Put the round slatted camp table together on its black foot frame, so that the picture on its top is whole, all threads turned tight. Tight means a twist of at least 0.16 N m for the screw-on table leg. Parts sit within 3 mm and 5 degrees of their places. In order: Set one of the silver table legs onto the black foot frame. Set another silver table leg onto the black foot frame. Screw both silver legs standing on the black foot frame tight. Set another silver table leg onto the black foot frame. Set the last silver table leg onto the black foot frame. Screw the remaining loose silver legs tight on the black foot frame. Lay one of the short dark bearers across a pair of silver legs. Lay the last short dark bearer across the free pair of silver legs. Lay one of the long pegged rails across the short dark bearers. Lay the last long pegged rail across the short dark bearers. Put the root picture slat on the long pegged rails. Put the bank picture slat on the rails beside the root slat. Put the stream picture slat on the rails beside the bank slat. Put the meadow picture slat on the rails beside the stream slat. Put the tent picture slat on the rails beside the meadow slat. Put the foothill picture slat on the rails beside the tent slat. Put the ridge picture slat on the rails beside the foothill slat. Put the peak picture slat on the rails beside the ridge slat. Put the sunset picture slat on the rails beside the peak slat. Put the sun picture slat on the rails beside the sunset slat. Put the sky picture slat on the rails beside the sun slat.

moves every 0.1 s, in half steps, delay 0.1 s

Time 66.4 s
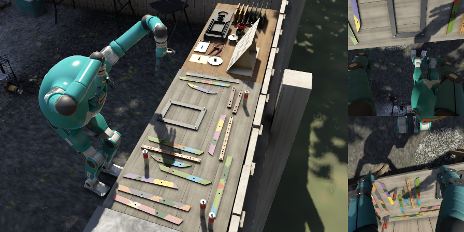C544 R401776578500600500546500589126t500425646i512574647m488574647e377731509 L477772639500600499455500411126t500575645i512426647m488426647e454736707

hold
R500496500e506504500 L500494500
R498484501e516504499 L498482501e510504497
R498470501499500498500e520496502 L498468501499500498500e516502497
R501458502e516484503 L500458500e511488496
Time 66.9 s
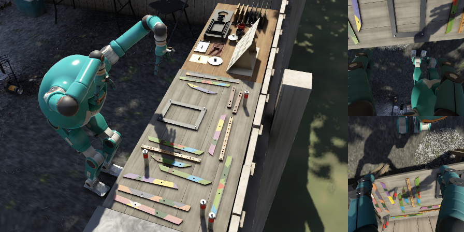C544 R400773578500600500546500589126t500425646i512574647m488574647e378732509 L476769639501600499455500411126t500575645i512426647m488426647e455736706

R498446501e513476507 L498446501e508476491
R498444501e507470508 L498444501e506472492
R498454501e500466506 L498452501500500500500e501470496
R498460501499500498500e497466505 L498458501e499468498
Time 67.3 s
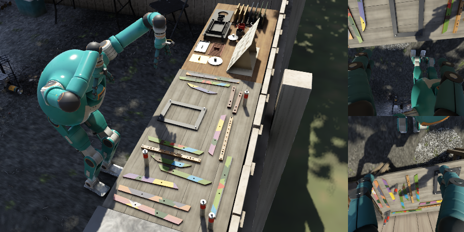C544 R400761578501600500546500589126t500425646i512574647m488574647e381727511 L476757640502600499455500411126t500575645i512426647m488426647e457731705

R499458503e495464506 L500456500499500498500e496464499
R500456500e492460507 L500454500e493462498
R500460500e487462506 L498460501e493464498
R500460500e488464508 L500462500e493466498
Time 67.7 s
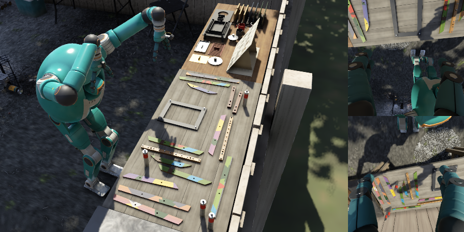C544 R400752578502600499546500589126t500425646i512574647m488574647e379719512 L476747640502600499455500411126t500575645i512426647m488426647e457723704

R500462500e486466509 L500462500e492464496
R502468499e486474509 L501470497e492472494
R502480499501500502500e485484507 L503486497501500502500e492480494
R506490498501500502500e487492506 L505496496501500504500e492490494
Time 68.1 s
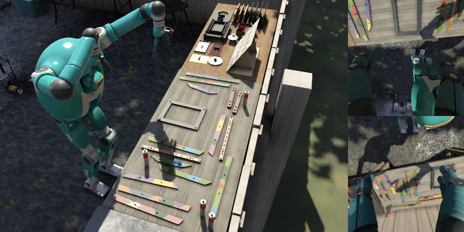C544 R400744578502600499546500589126t500425646i512574647m488574647e376712513 L476739639502600499455500411126t500575645i512426647m488426647e455716703

R505506496501500504500e498508501 L506510498e502506493
hold
hold
hold
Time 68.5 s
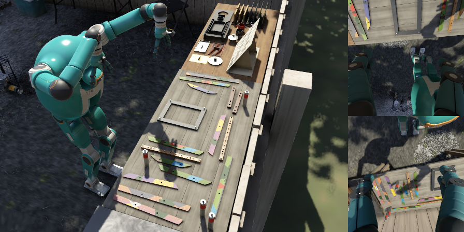C544 R401745578499600500546500589126t500425646i512574647m488574647e375712514 L477741639500600500455500411126t500575645i512426647m488426647e455716702

L496494501
E496507
E483527
E468551
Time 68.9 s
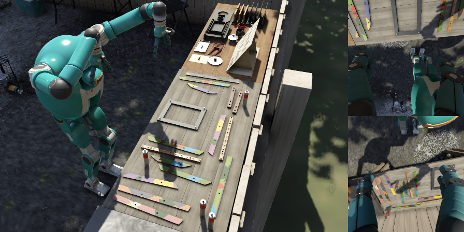C544 R401744578500600500546500589126t500425646i512574647m488574647e375712514 L477740639500600500455500411126t500575645i512426647m488426647e454716702

R500498500 E459564
E465555
hold
hold
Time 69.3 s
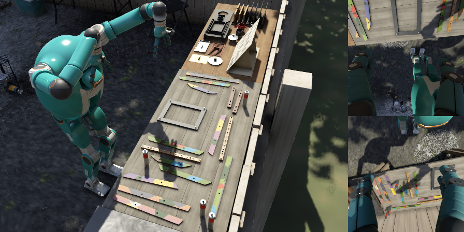C544 R401744578500600500546500589126t500425646i512574647m488574647e375712514 L477740639501600500455500411126t500575645i512426647m488426647e454716702

hold
hold
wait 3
B501499501
B504496503
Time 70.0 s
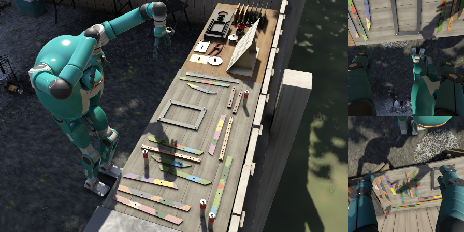C544 R401744578500600500546500589126t500425646i512574647m488574647e375712514 L477740639501600500455500411126t500575645i512426647m488426647e454716702

B508491507
B513487510
B517482514
B521478517
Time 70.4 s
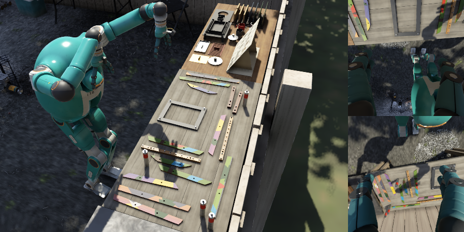C544 R404744574500600500544500590126t500425646i512574647m488574647e379712510 L478740637501600499457500410126t500575645i512426647m488426647e454716699

B525475520
B528472522
B531470524
B533468526
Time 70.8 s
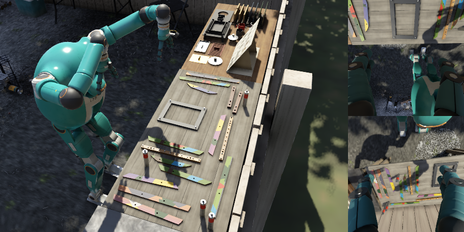C544 R412744562500600500538500593126t500425646i512574647m488574647e390712498 L482740630501600499463500407126t500575645i512426647m488426647e455716691

B534466527
B535464528
B536464529
B536465529
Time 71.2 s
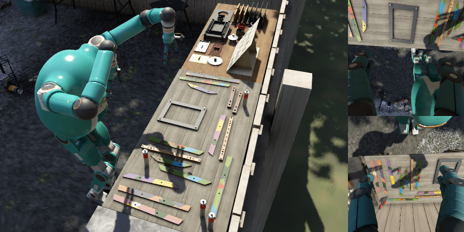C544 R425744547500600500530500595126t500425646i512574647m488574647e408712482 L489740621501600500471500404126t500575645i512426647m488426647e456716680

B535465528
B534466527
B532468526
B530470524
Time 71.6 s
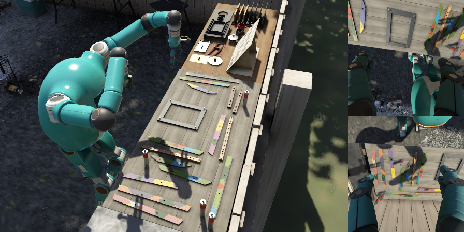C544 R439744534500600500522500598126t500425646i512574647m488574647e428712467 L496740612501600500479500402126t500575645i512426647m488426647e458716669

B527473521
B524476519
B520480516
B516483514
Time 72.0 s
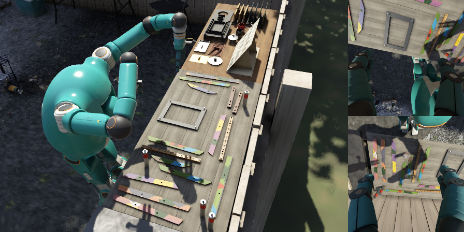C544 R450744524500600500515500599126t500425646i512574647m488574647e444712456 L502740606501600500486500401126t500575645i512426647m488426647e461716660

B512488510
B508492506
hold
hold
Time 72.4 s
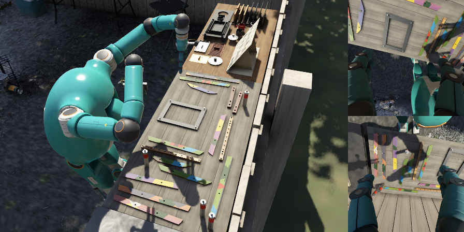C544 R455744521500600500513500599126t500425646i512574647m488574647e452712452 L505740604501600500488500401126t500575645i512426647m488426647e462716656

hold
hold
hold
R518516482t500502500i500498500m500498500e485498478 L489518479500498500500t500497500i500503500m500503500e496492501
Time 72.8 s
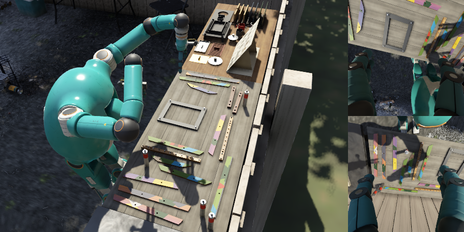C544 R454744521500600500513500599126t500425646i512574647m488574647e452712452 L505740605501600500488500401126t500575645i512426647m488426647e462716656

R535534463500504500500t500511500i500489500m500489500e468494456 L474536459500492500500t500489500i500511500m500511500e492482501
R551550445500508500500t500512500i500488500m500488500e462508444 L464552440500482500500t500488500i500512500m500512500e499486496
R563564431500512500500t500510499i500489499m500489499e468532444 L456566425500472500500t500490500i500511500m500511500e512500486
R571570426502514498500t500507499i500490499m500490499 L451572418500466500500t500493500i500511500m500511500
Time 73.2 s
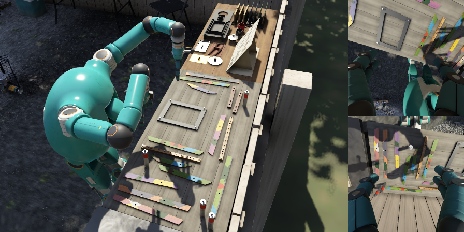C544 R463753512499600500517500599109t500436646i512562647m488562647e447712444 L499749594501600500498500400110t500564646i512437647m488437647e462713655

R573570424500514498500t500506500i500489500m500489500 L451574418500464502500t500494500i500511500m500511500
R573570424500514498500t500506500i500488500m500488500 L448574416500464500500t500494500i500511500m500511500
R571570424500514498500t500506500i500487500m500487500 L448576416500464500500t500494500i500511500m500511500
R571570424500514498500t500508500i500488500m500488500 L449574418498464500500t500493500i500511500m500511500
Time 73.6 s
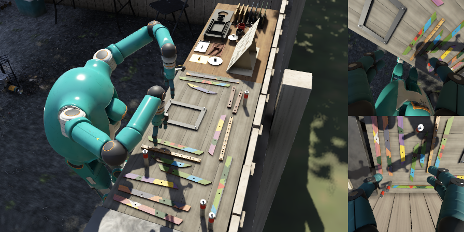C544 R479769495499600500527500596088t500444646i512549647m488549647e442722434 L488766576501600501525501403089t500556646i512450647m488450647e468716648

R571570424500514498500t500508500i500488500m500488500 L451574418498462500500t500492500i500511500m500511500
R571570426500516500500t500509500i500495500m500495500 L451574418500462500500t500491500i500505500m500505500e536520425
R573570424500516500500t500509500i500495500m500495500e499528496 L448574416500464500500t500491500i500505500m500505500e533522417
R573570424500514498500t500509500 L450574416498464500500t500491500i500504500m500504500e529530413
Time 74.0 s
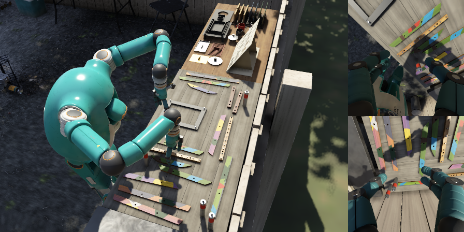C544 R494784478499600501538500592067t500453646i512538647m488538647e439731429 L477783557501600501550501414069t500547646i512461647m488461647e477721633

R571568426499514496500t500499500i500499500m500499500 L451574418498464500500t500491500
R569572428500514498500t500507499i500492499m500492499 L451574418500464500500t500494499i500508499m500508499
R573570428498514498500t500503500i500499500m500499500 L451572418498464500500t500498500i500501500m500501500
R569566430498514498500t500505500i500501500 L451572422498466500500t500499500
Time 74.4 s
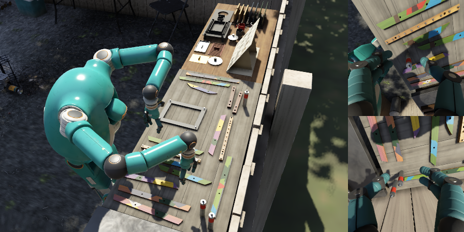C544 R510800461499600501548500588056t500460645i512533646m488533646e442738431 L466799538500600501572501430054t500537646i512467647m488467647e482729612

R564562437500512498500 L454566427500470500500
R550546451m500502500 L464550442500482500500
R536532467500502498500t500501500 L477534461
R520516485 L487518481
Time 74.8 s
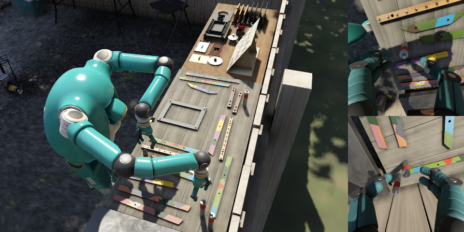C544 R522812448499600501554500584055t500463645i512535646m488535647e448746438 L457812524500600501583501444055t500537646i512465647m488465647e482738593

L496506497498500500500
R502498502 L500500500
hold
hold
hold
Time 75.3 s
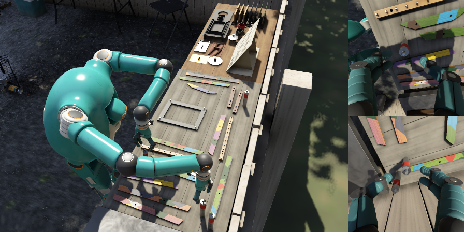C544 R524814447500600500554500584055t500463645i512535646m488535646e450748440 L456814522500600500583500444055t500537646i512465647m488465647e481740590

hold
hold
R500500502
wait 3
R501512496t500505500i500495500m500495500 L501512504t500495500i500505500m500505500
R503526492 L499526506
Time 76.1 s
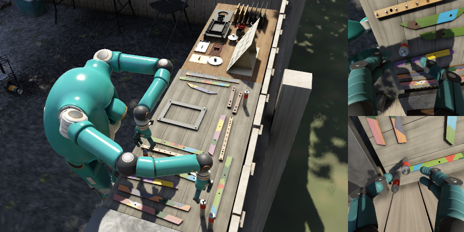C544 R524814447500600500554500584055t500463645i512535646m488535646e450748440 L456814522500600500583500444055t500537646i512465647m488465647e481740590

R503542492t500505500i500495500m500495500 L499540504t500495500i500505500m500505500
R503548496t500505500i500495500m500495500 L498546502t500494500i500506500m500506500
R502550498498502500500t500505500i500495500m500495500 L498546502t500495499i500504499m500504499
R502544500t500508498i500494499m500494499 L500542500500500498500t500485496i500512497m500512497
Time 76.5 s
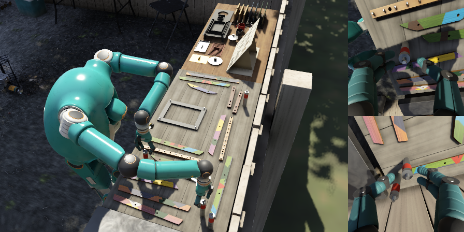C544 R524823446500600500554500584042t500470646i512529646m488529647e451752442 L456823523500600500583500444042t500530646i512471647m488471647e481745590

R500536500t500502500i500498500m500498500 L500534500t500495499i500504499m500504499
R500526498 L500524500t500502501i500499501m500499501
R502512500
L500502500i500497501m500497501
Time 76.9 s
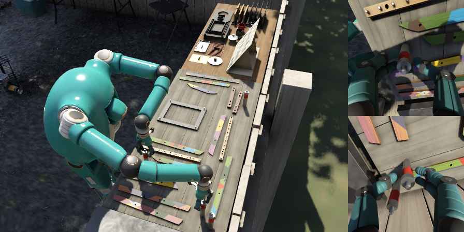C544 R524830445500600500555501584036t500473645i512526646m488526646e452756445 L456829523500600500583500444032t500525645i512476646m488476646e480749590

L500500500
hold
Rt500504500i500496500m500496500 Lt500495500i500505500m500505500
Rt500512500i500488500m500488500 Lt500488500i500512500m500512500
Rt500512500m500488500 Lt500488500i500512500m500512500
Rt500511500i500489500m500489500 Lt500496499i500503499m500503499
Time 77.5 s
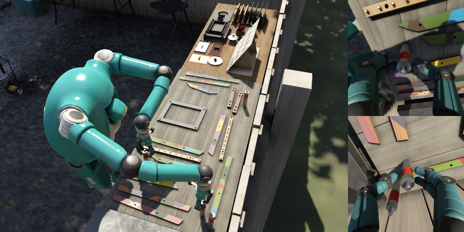C544 R525830445500600499555501584028t500477646i512523647m488523647e452756445 L456830523500600500583500444027t500523646i512478647m488478647e480750590

Rt500506497i500496498m500495498 Lt500487494i500510496m500511496
Rt500518490i500488494m500486493 Lt500475487i500519491m500520491
Rt500528483i500480490m500478489 Lt500469482i500524489m500525488
Rt500526485 Lt500471483m500525488
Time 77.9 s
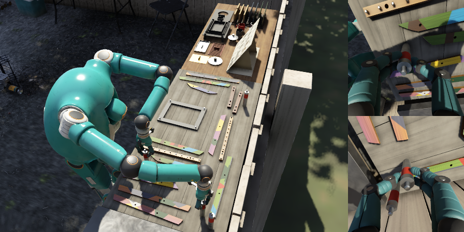C544 R525831445500600500555501584016t500484645i512516646m488517646e452757445 L456830523500600500583500444014t500516644i512485646m488483646e480750590

Rt500519491i500485494m500483493 Lm500526488
hold
Rt500518491 Lt500472485i500523490
R500494500 L500496500
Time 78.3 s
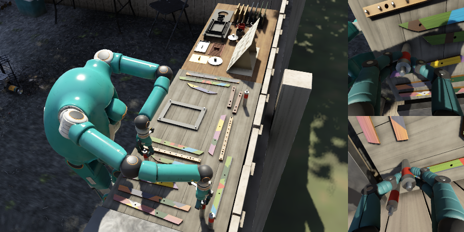C544 R525831445500600499555501584014t500485644i512516646m488517646e452757445 L456830523500600500583500444013t500514644i512485645m488483646e480750590

R498470502 L500476502
R495442509 L503450506e505462509
R488418532 L509428519e507446525
R479408557t500521489i500483492m500481491 L515416536e510442545
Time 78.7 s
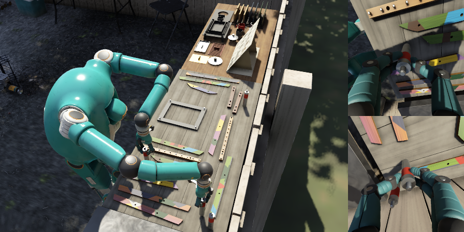C544 R524824446500600499555501584014t500485644i512516646m488517646e451753443 L456824524500600500583500444013t500515644i512486646m488484646e481746591

R470412579t500524487i500481491m500479490 L523416553
R466424591t500527485i500479490m500476489e492460487 L529420565
R465424598502500500500e499460496 L532418570
R463424598e505464505 L532420570
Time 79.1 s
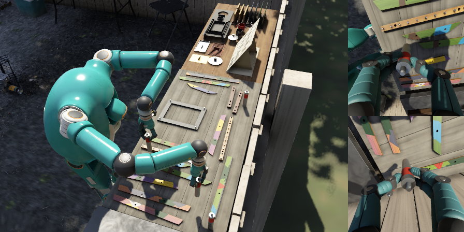C544 R518805462500600499555501584014t500485644i512515645m488516646e448744438 L461806534501600500583499444013t500515644i512486646m488484646e483733604

R464424596e510466515 L531422568
R464424596e517466522 L531422568
R466428591e520468528 L529428565
R469434585e520470532 L526436559
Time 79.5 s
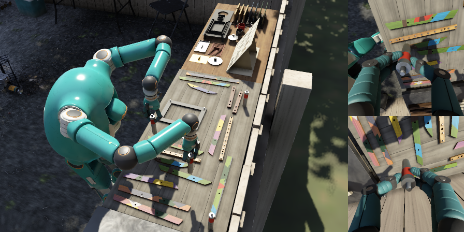C544 R510788483501600499555500584014t500485644i512515645m488516646e450736440 L468788550501600500583499444013t500515644i512486646m488484646e479722623

R475446568 L522448543
R482466545500500502500 L514466530
R491482521 L508482515
hold
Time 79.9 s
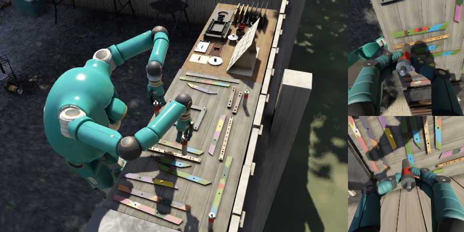C544 R505777498500600499555500584014t500485644i512515645m488516646e454730446 L472777561501600500583499444013t500515644i512486646m488484646e475717635

hold
hold
hold
B503504504
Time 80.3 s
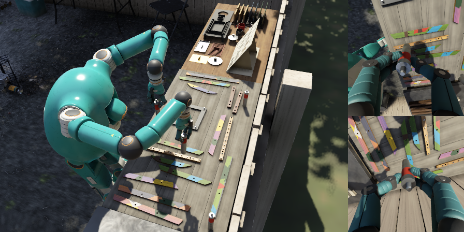C544 R504776499500600500555500584014t500485644i512515645m488516646e454730447 L472776561500600500583500444013t500515644i512486646m488484646e474717635

B509511512
Lm500527487 B515518520
B520524527
B524528532
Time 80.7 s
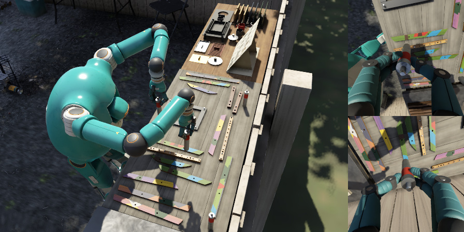C544 R510776506500600500552500585014t500485644i512515645m488516646e461730453 L475776567501600500585500447013t500515644i512486646m488484646e476717642

B527532536
B528534538
B528533537
B526530535
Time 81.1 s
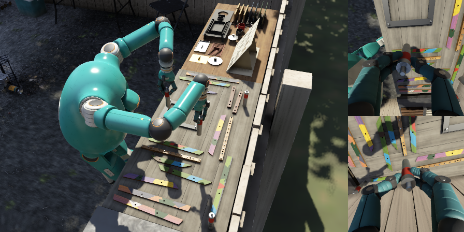C544 R527776533500600500543500590014t500485644i512515645m488516646e485730474 L486776590501600500590500457013t500515644i512486646m488484646e478717664

B522527531
B518522525
B513516518
B507509510
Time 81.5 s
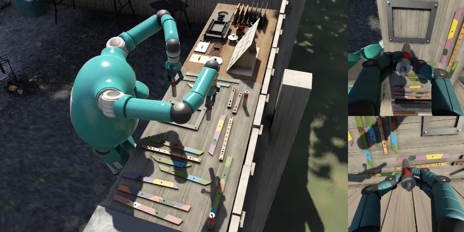C544 R540776558500600499534501594014t500485644i512515645m488516646e503730495 L494776611500600500594500465013t500515644i512486646m488484646e478717683

hold
hold
R491512507500486500500 L497512510500488500500 B500500500
R487526523500468500500 L498528530500474500500
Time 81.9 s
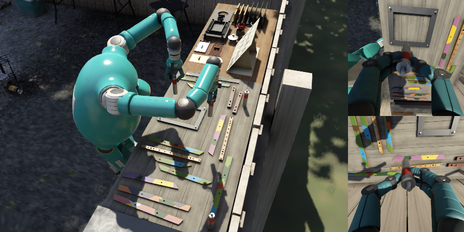C544 R541776563500600499532500595014t500485644i512515645m488516646e506730499 L495776615500600500594500467013t500515644i512486646m488484646e478717687

R484536534500446500500 L498542546500456500500
R482536534500428500500 L496546550500438500500
R478538530500420500500 L492548549500428500500
R478538532500416500500 L493550554502424500500
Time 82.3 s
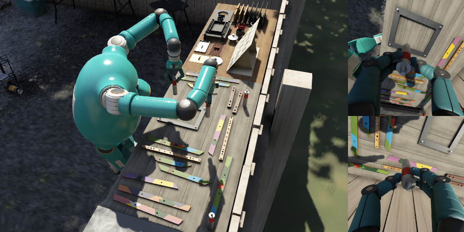C544 R538783569500600500494500600014t500485644i512515645m488516646e508734503 L494785624500600500600500499013t500515644i512486646m488484646e473720694

R480540534498414500500e505516521 L495554556502422500500
R480540534498416498500t500526486i500479490m500476488e505514521 L495552554500424500500
R480538534500416498500e505520521 L493552554500424500500t500473485m500527486
R480540532500416500500e505522523 L493552554500422500500
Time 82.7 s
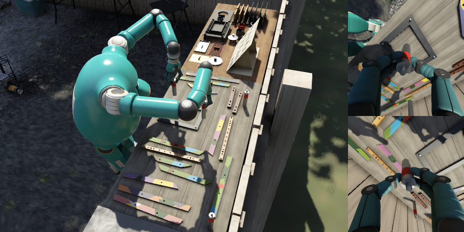C544 R534792576501600499435501576014t500485644i512515645m488516646e509739507 L493796635500600500584500555013t500515644i512486646m488484646e466725703

R480540534500414500500e505520525 L495552554502422498500
R480538534500414500500 L495552554502424500500
R480540534500416500500 L496552552500430500500
R480540534500416500500 L496550546500440498500e471514519
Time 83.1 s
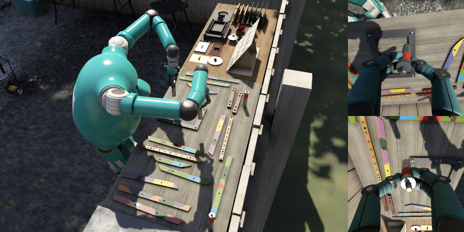C544 R529801584501600500402501521014t500485644i512515645m488516646e510744512 L491809648500600501539499592013t500515644i512486646m488484646e458730710

R478540533500416500500 L496546534500464500500
R480538532500416498500 L498538520
R482540530500418500500 L499524510
R482540528500428500500
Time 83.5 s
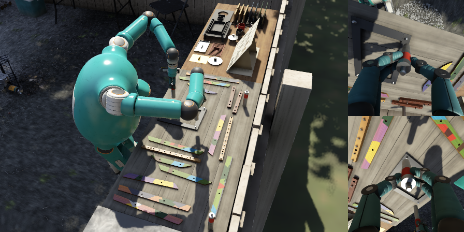C544 R524810591501600501409501458014t500485644i512515645m488516646e510749518 L491819655500600500511500599013t500515644i512486646m488484646e453733713

R485542522500456500500
R490542517500484498500e498516520 L500498498
R495526509
hold
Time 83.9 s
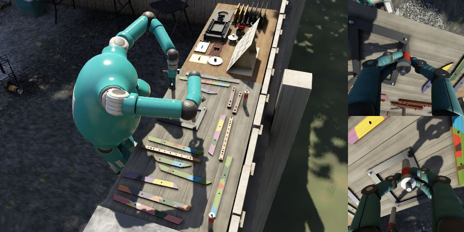C544 R521820597501600501430501429014t500485644i512515645m488516646e510753523 L491820656500600500511500599013t500515644i512486646m488484646e453734713

hold
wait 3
R500500498 L498500500
R503502494498500502500 L494500501
R505504493 L492502503498500500500
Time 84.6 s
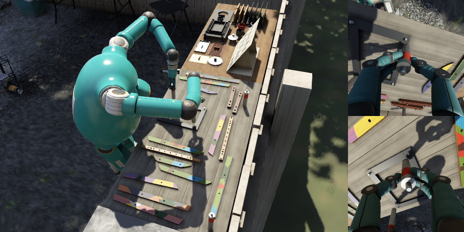C544 R521821597501600501430501429014t500485644i512515645m488516646e510754524 L490820656500600500511500599013t500515644i512486646m488484646e453734713

R507502493498498502500 L492502503
R507502491 L490502503498500502500
R507502491500500502500 L490502503496498501500
R505504491 L490502501
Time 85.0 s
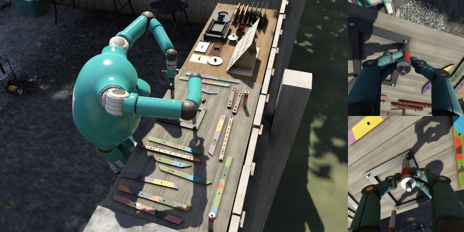C544 R522822595500600499430499428014t500485644i512515645m488516646e510754523 L489821656499600499511501599013t500515644i512486646m488484646e451734714

R505502493498500502500 L490502501498500500500
R505502493 L492502503
R507502493498500502500 L492504503498500500500
R507504491 L492504503
